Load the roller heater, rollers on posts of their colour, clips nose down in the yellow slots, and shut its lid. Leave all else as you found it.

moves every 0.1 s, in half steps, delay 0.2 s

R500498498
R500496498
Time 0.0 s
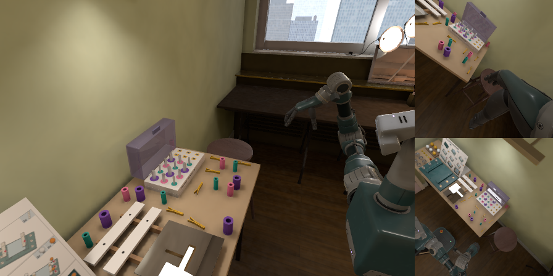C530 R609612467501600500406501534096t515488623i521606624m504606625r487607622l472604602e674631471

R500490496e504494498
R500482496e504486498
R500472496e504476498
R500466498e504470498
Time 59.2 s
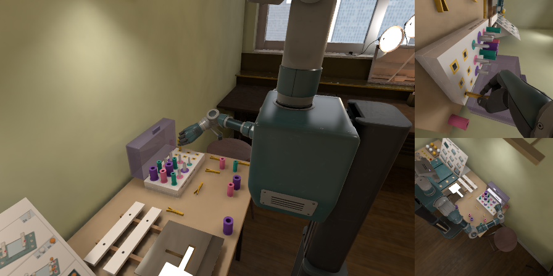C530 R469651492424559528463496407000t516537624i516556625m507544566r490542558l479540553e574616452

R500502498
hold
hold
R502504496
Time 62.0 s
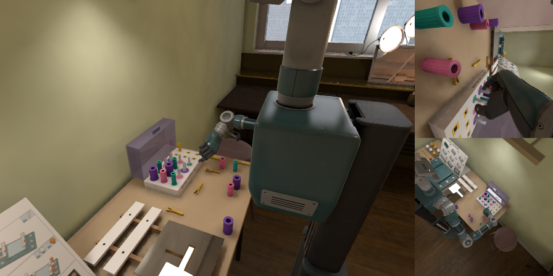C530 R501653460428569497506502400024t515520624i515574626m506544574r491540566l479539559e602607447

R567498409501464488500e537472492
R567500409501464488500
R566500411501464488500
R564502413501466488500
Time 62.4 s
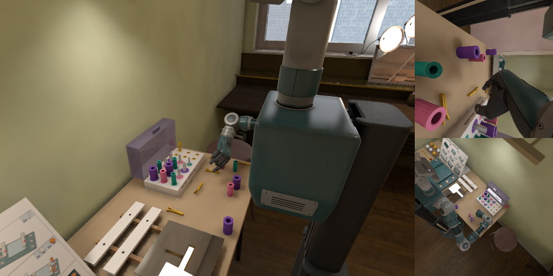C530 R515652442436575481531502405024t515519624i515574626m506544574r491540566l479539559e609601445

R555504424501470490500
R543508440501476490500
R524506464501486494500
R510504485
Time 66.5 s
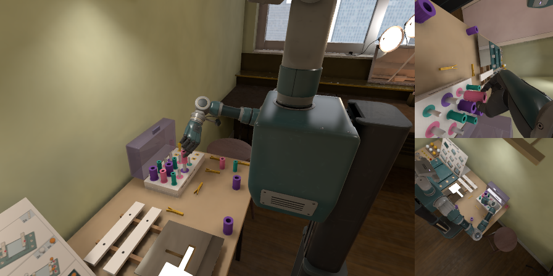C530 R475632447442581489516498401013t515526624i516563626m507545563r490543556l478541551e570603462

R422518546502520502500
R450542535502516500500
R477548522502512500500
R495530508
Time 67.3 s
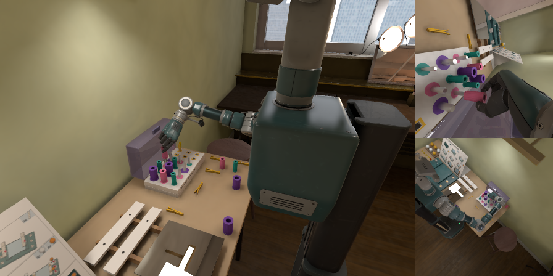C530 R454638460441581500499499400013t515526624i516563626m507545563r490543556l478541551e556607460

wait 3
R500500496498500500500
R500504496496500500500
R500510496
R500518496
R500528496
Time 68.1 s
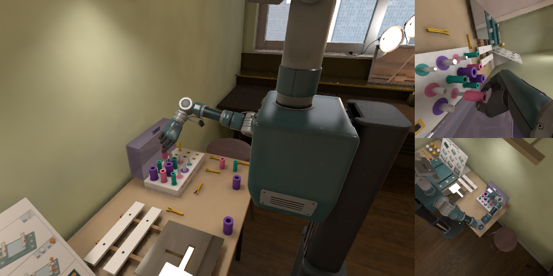C530 R454638459441581499499498400013t515526624i516563626m507545563r490543556l478541551e555608459

R502538496t501509498i501490497
R502540498t500503499i500497499
R502536498t500499500i500501500
R500522498t500499500i500501500
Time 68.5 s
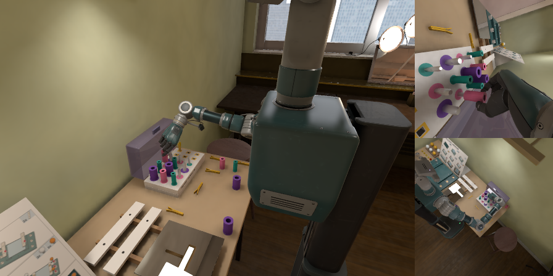C530 R454645459441581499499498400013t515526624i515563626m507545563r490543556l478541551e555610458

R500512496t500498500i500502500
Rt500498500i500502500
Rt500495500i500506500m500500502r500499501l500499501
Rt500497500i500506499m500501504r500499504l501498503
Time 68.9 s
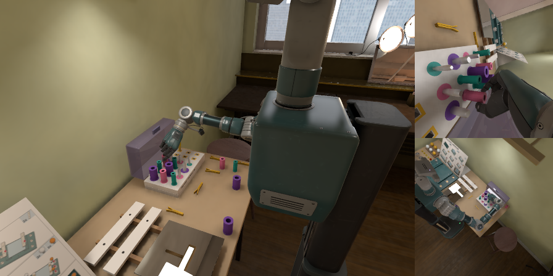C530 R454649459441581499499498400017t515524624i515566626m507545563r490543556l478541551e555611457

Rt500499500i500504499m500500506l501498505
R502494498t500502500i500501500m499500506r500499507
R502472498500498498500m499499505
R507450493500496498500t500498500i500503500m500500502r500499504l500500502
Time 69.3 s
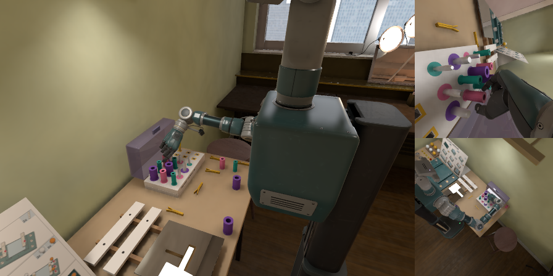C530 R454649459441581499499498400023t515521624i515572625m507545568r490541560l479539555e555611457

R528446467500488500500t500493500i500506500m500500502r500500502
R553460440500478504500t500494500m500500502l500500502
R567482421500474504500m500499503r500500501e560494505
R570498413500472504500l501500502
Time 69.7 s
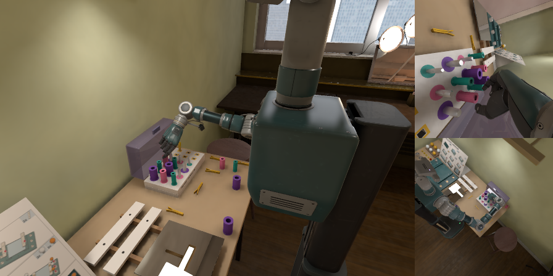C530 R458641455442581495504498400027t515518624i515576626m506545572r490540565l478539558e560609459

R569510409498472504500
R567512409498470504500
R567514409498470504500
R567516409498472504500
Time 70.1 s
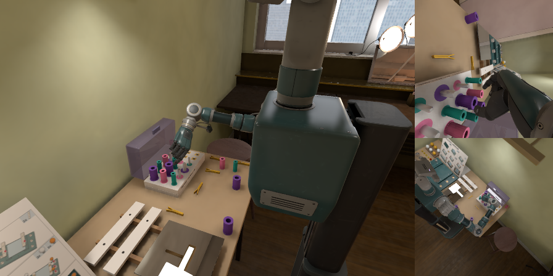C530 R472641438441579484523497403030t515516624i515578626m506544574r490540566l479539560e572609458

R567518409498472504500
R566518411498472504500
R566518411498472504500
R568518411498472504500
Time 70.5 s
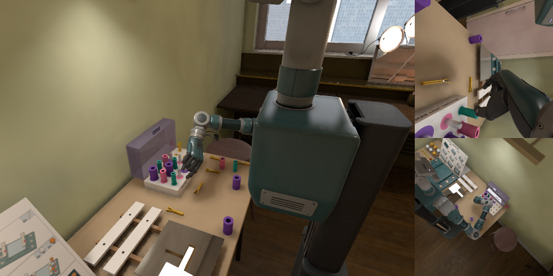C530 R486643419443577471542497409030t515516624i515578626m506544574r490540566l479539560e581609455

R568518411498470504500
R568518411498470504500
R570518413498472504500
R572518414498472504500
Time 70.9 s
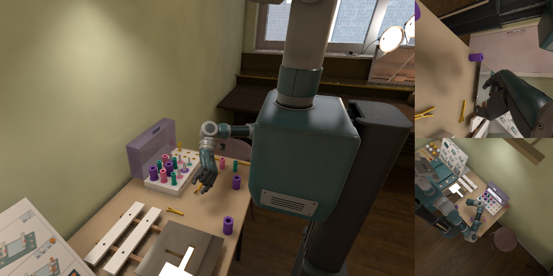C530 R500647401447575459559498420030t515516624i515578626m506544574r490540566l479539560e587610452

R572518418498472504500
R569518421498474504500
R562518436498478504500
R550516453498482502500
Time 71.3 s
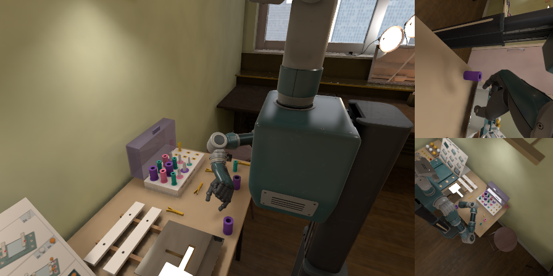C530 R515650384454572448574499433030t515516624i515578626m506544574r490540566l479539560e593611449

R527510473
R509504489500496500500
hold
hold
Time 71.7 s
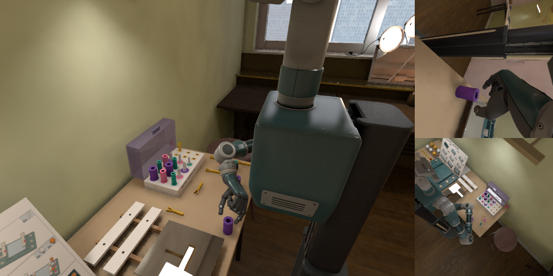C530 R524653375458571443580499440030t515516624i515578626m506544574r490540566l479539560e595612447

hold
hold
R498502498
hold
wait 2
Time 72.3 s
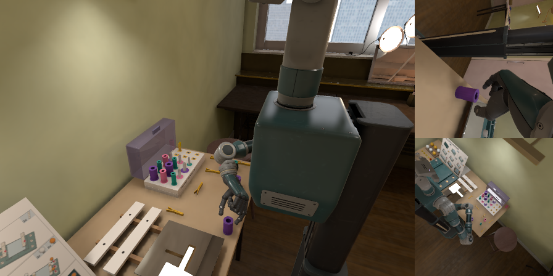C530 R523653376458571443580499441030t515516624i515578626m506544574r490540566l479539560e595612447

R500514500
R500526500t500503500i500496500
R502530498t500505500i500494500
R502524498t500505500i500494500
R500514498t500505500i500494500
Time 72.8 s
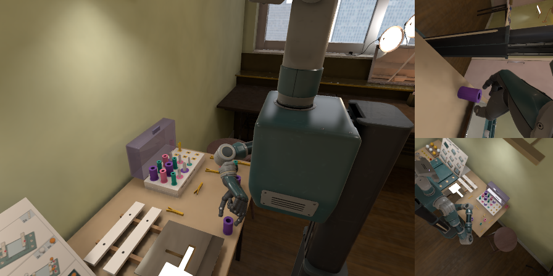C530 R523656376458571443580499440027t515517624i515576626m506544574r490540566l479539560e595612446

R500506498t500504500i500493500
Rt500504500i500493500
R500502498t500501500i500497499
Rt500505499i500493498m500500499r500500499l500500499
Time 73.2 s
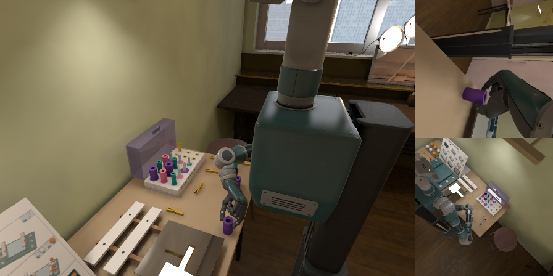C530 R524659376458571443580499441019t515522625i515569626m506544574r490540566l479539560e595613446

Rt501510498i501490497m500500497r500500497l500500497
R498498500t502513497i502489497l501500497
R489484507500502500500i502489497m500500497r500500497
R476470519500508498500t501513497i502488497m500500497r500500497l501501497
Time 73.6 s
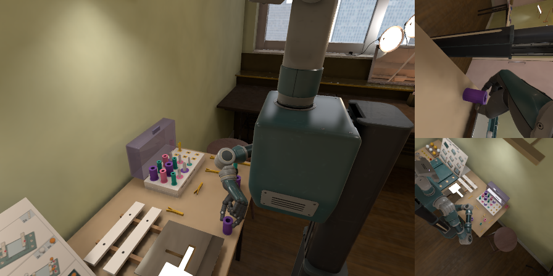C530 R524659376458571443580499440018t515522624i515567625m506544572r490540564l479539558e595613446

R459464544500514498500m500500497
R444464564500520500500t500512498m500500497r500500497l500500498
R439464578500524500500m500500497r500501497l500500498
R439464580500526500500
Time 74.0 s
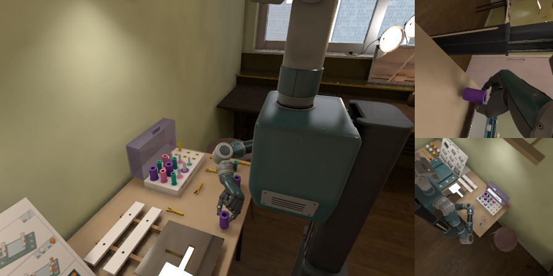C530 R518653382455571446576499435017t516523624i516568625m506544569r490540561l479540554e593610450

R440464582500526500500m500500497r500501497l500501498
R440464582500524502500
R442464584502524502500
R444464584502526500500m500501498r500501499l500501499
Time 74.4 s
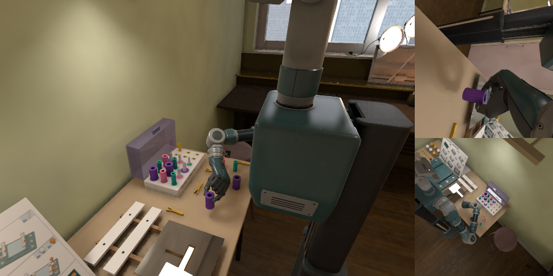C530 R505647400447571454564498423018t515523625i516567625m507544565r490541558l479540552e590606454

R446466584500526500500
R446466584500526500500
R446466584502526502500r499501499
R446466584502526502500
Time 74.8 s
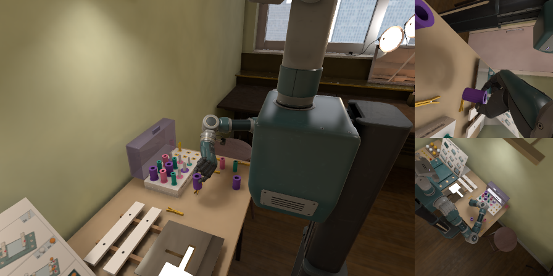C530 R493640418440571464549498413018t515523625i516567625m507545563r490542556l478541551e586604457

R446466586500524500500
R446468586500524500500
R446470586502526500500
R446474586502526500500
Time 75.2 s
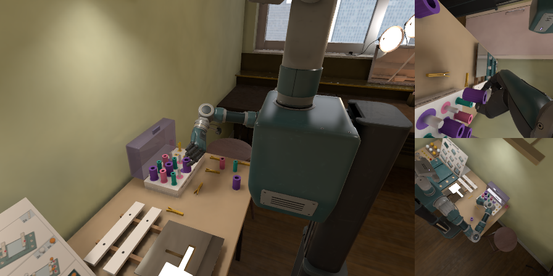C530 R481633437435572475534498406018t515523625i516567625m507545563r490543556l478542551e579603460

R446478588502526500500
R446486588502526502500
R446504584502526502500
R451522577500524500500
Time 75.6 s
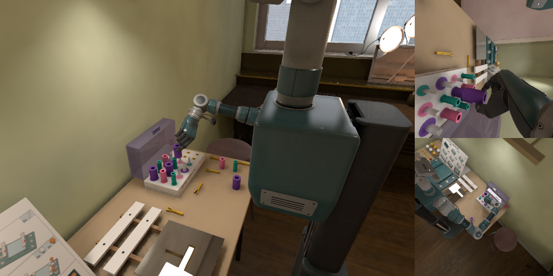C530 R469629456432572488516499401018t515523625i516567625m507545563r490543556l478542551e570602462

R463540556500520500500
R480548532502516500500
R495534511
R502512502502504500500
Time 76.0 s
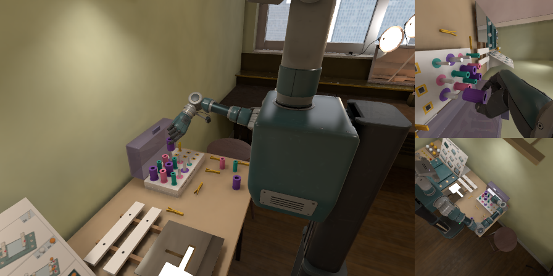C530 R459635470431572498501498400018t515523625i516567625m507545563r490543556l478542551e562605461

hold
hold
R500498496
hold
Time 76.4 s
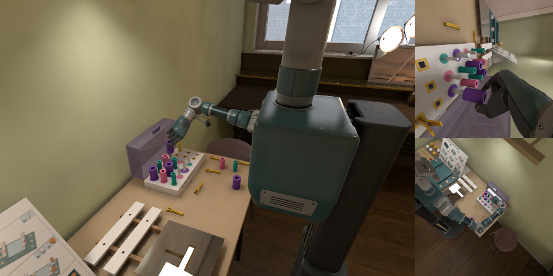C530 R459638472431572501498499400018t515523625i516567625m507545563r490543556l478542551e562606461

Rt502513497i501488497
R503496494
hold
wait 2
R500502498502500504500
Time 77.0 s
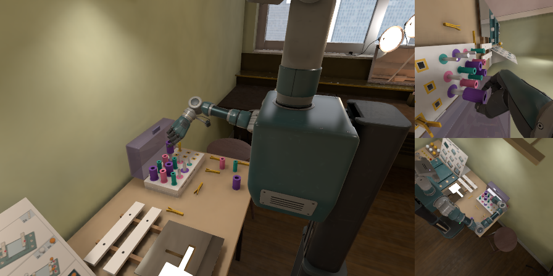C530 R459638471431572501498499400018t516523624i515568625m507545563r490543556l478542551e563606461

R500508498503500506500t500512497
R502514496
R502520496
R500528498
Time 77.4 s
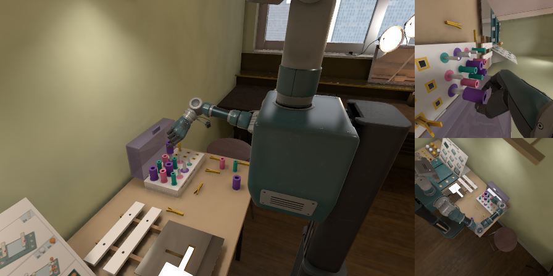C530 R459639471429570501498500400018t516523624i515568625m507545563r490543556l478542551e564607460

R500538498t500509498i501491498
R502540498t500503500i500497500
R502536496t500499500i500501500
R502522498t500499500i500501500
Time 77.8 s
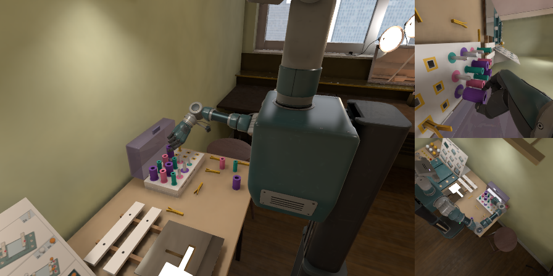C530 R459646471429570501498500400019t516523624i515568626m507545563r490543556l478542551e563609458

R500510498t500498500i500502500
R500502498t500498500i500502500
Rt500496500i500504500
Rt500498500i501504500m500499503r500499502l500499501
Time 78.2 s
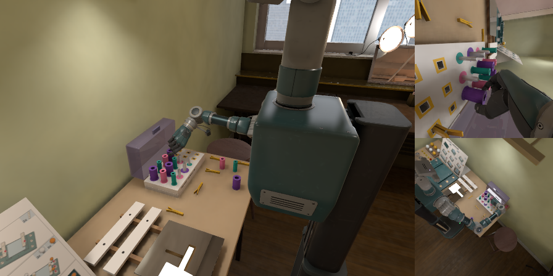C530 R459650471429570501498500400022t516521624i515571626m507545563r490543556l478542551e562610458

Rt499499500i500503500m500499507r501497503l501497503
R502494496m500498507r500498506l501498505
R504472496500500498500m500500506r500499504
R513450493498502496500t500499500i500502500m500500505r500500503l500500502e516476518
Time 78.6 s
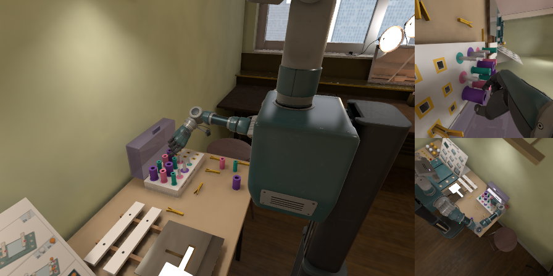C530 R459650471429570502498500400025t515518624i515574626m507543569r490540559l479539554e562610458

R543444479497506490500t500497500i500504500r500500502l500501503
R575458460496510483500r500500502l500500504
R594476450496512481500r500500502l501500502
R599492445496512479500r500500502l501500501
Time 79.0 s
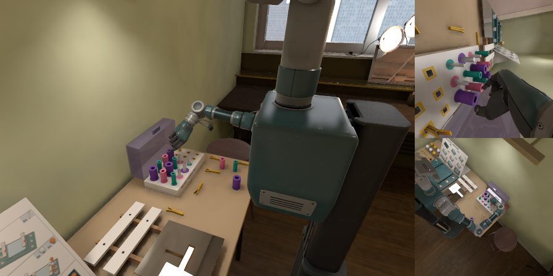C530 R467641468434575503494499400029t515516624i515578626m507543574r490540563l478539558e572604461

R599504443496512479500r500500502
R599510443494512479500l500500501
R599516445494512479500
R599518445495512477500e580482465
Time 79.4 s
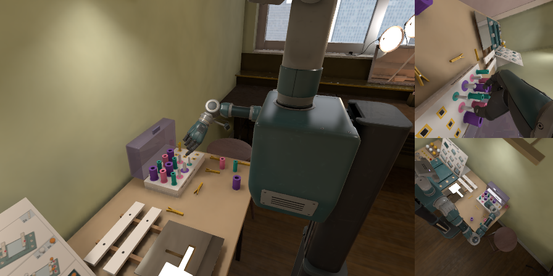C530 R488641457446584506485498401030t515516624i515578626m506543574r490540566l479539559e593596460

R599520445495512477500e577488456
R599520445495512477500e576494448
R599524445494512479500e575498440
R599524445494512479500e572502432
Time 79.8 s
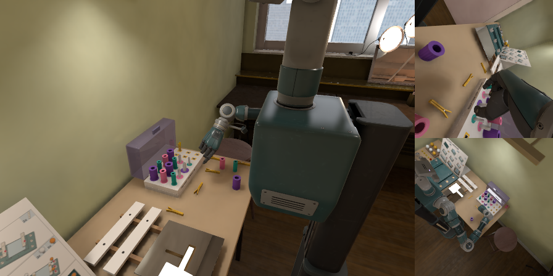C530 R509644447459591507475497403030t515516624i515578626m506543574r490540566l479539560e609593451

R597526446494512479500e566524413
R592526448496512479500e554546393
R575528456496510481500e536554397
R556526466498508486500e521536422
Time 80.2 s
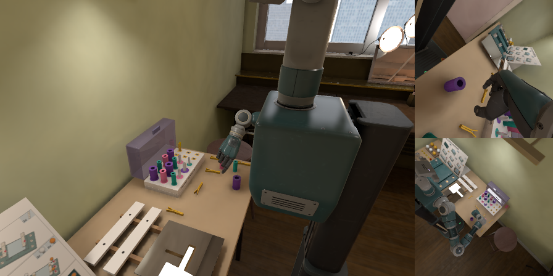C530 R530649437473596507467498406030t515516624i515578626m506543574r490540566l479539560e623598433

R528518483497504490500e510516463
Re503502492
R498502500
R498500500500500500500
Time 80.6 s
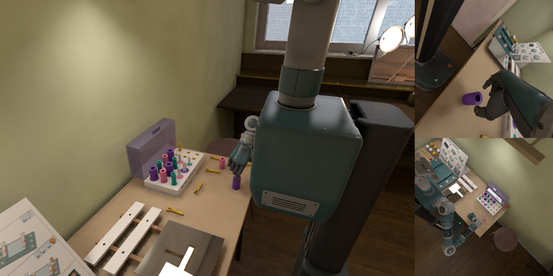C530 R538653432480598507463499407030t515516624i515578626m506543574r490540566l479539560e626602423

hold
R498502498
R496514498
R496526498t500503500i500496500
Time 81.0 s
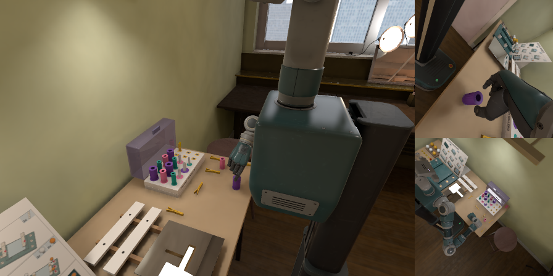C530 R538653432480598507463499407030t515516624i515578626m506543574r490540566l479539560e626602423

R496528498t500505500i500494500
R498522500t500505500i500494500
R498514500t500505500i500493500
R498508500t500504500i500493500
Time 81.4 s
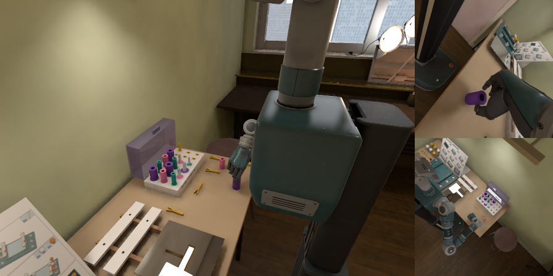C530 R537658432480598506463499407024t515520624i515573626m507543574r490540566l479539560e625604423

Rt500504500i500493500
Rt500501499i500497499
Rt500505499i501493498m500500499r500500499l500500499
Rt500510498i501489497m500500497r500500497l500500497
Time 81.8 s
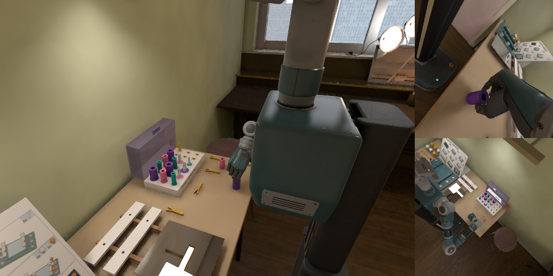C530 R537659432480598506463499407019t515522625i515568626m507543574r490540566l479539560e625604423

Rt501513498i502489497l501500497
Rm500500497r500500497
Ri502489497m500500497r500500497l501501498
R498502500i501488497m500500497l501501498
